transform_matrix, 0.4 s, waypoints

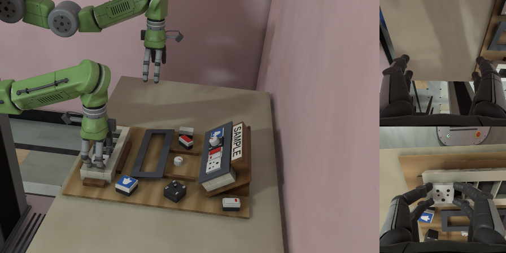R 370 -181 60, 1 0 -100, 1 100 0, 37, tips 19 -25 145, 18 27 145, -18 27 145, -18 -26 145. L 454 220 149, 0 0 -100, 0 -100 0, 126, tips 18 74 147, 18 -74 147, -18 -74 147, -18 74 147. Base. Camera 677 -1063 805, -6 82 -56, 99 11 6
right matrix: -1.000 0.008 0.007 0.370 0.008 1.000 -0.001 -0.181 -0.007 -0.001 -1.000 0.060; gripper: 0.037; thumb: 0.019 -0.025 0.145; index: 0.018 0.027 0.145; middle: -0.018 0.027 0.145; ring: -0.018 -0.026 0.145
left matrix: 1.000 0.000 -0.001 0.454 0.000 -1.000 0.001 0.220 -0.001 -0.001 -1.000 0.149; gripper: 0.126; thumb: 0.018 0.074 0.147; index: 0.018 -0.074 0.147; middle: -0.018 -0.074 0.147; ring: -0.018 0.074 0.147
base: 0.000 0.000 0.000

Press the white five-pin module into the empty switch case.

right matrix: -1.000 -0.009 -0.002 0.375 -0.009 1.000 -0.008 -0.183 0.002 -0.008 -1.000 0.071; gripper: 0.041; thumb: 0.019 -0.028 0.145; index: 0.018 0.030 0.146; middle: -0.018 0.030 0.146; ring: -0.018 -0.028 0.146
left matrix: 1.000 0.000 -0.002 0.455 0.000 -1.000 0.003 0.220 -0.002 -0.003 -1.000 0.149
